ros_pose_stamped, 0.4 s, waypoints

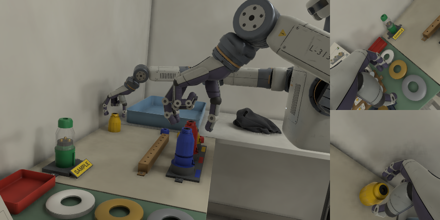R 818 -233 862, 1 0 -100, 100 0 1, 68, tips 16 5 125, 24 89 126, 6 87 126, -10 41 66, -21 39 60. L 417 387 1032, 0 0 -100, -96 26 0, 60, tips 15 -10 124, 24 -84 125, 6 -84 125, -10 -40 66, -22 -39 59. Camera 374 938 1171, 17 -96 -21, -98 -20 9
right_pose: {position: {x: 0.8182, y: -0.2331, z: 0.8623}, orientation: {x: 0.707, y: 0.708, z: 0.002, w: 0.004}}
right_gripper: {position: 0.0677}
right_thumb: {thumb_x: 0.0156, thumb_y: 0.0055, thumb_z: 0.1245}
right_index: {index_x: 0.0236, index_y: 0.0888, index_z: 0.1257}
right_middle: {middle_x: 0.0058, middle_y: 0.0874, middle_z: 0.1256}
right_ring: {ring_x: -0.0098, ring_y: 0.0406, ring_z: 0.0657}
right_little: {little_x: -0.0210, little_y: 0.0391, little_z: 0.0595}
left_pose: {position: {x: 0.4168, y: 0.3865, z: 1.0323}, orientation: {x: -0.607, y: 0.795, z: -0.002, w: 0.001}}
left_gripper: {position: 0.0596}
left_thumb: {thumb_x: 0.0150, thumb_y: -0.0096, thumb_z: 0.1241}
left_index: {index_x: 0.0235, index_y: -0.0840, index_z: 0.1250}
left_middle: {middle_x: 0.0063, middle_y: -0.0844, middle_z: 0.1251}
left_ring: {ring_x: -0.0098, ring_y: -0.0399, ring_z: 0.0661}
left_little: {little_x: -0.0216, little_y: -0.0391, little_z: 0.0593}

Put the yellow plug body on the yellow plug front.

right_pose: {position: {x: 0.8182, y: -0.2323, z: 0.8247}, orientation: {x: 0.707, y: 0.707, z: 0.002, w: 0.000}}
right_gripper: {position: 0.0530}
right_thumb: {thumb_x: 0.0151, thumb_y: 0.0112, thumb_z: 0.1245}
right_index: {index_x: 0.0236, index_y: 0.0831, index_z: 0.1257}
right_middle: {middle_x: 0.0058, middle_y: 0.0812, middle_z: 0.1257}
right_ring: {ring_x: -0.0099, ring_y: 0.0396, ring_z: 0.0657}
right_little: {little_x: -0.0210, little_y: 0.0391, little_z: 0.0605}
left_pose: {position: {x: 0.4169, y: 0.3862, z: 1.0327}, orientation: {x: -0.607, y: 0.795, z: -0.002, w: 0.001}}
left_thumb: {thumb_x: 0.0152, thumb_y: -0.0104, thumb_z: 0.1241}
left_index: {index_x: 0.0235, index_y: -0.0842, index_z: 0.1250}
left_middle: {middle_x: 0.0062, middle_y: -0.0836, middle_z: 0.1252}
left_ring: {ring_x: -0.0098, ring_y: -0.0398, ring_z: 0.0661}
left_little: {little_x: -0.0214, little_y: -0.0392, little_z: 0.0594}
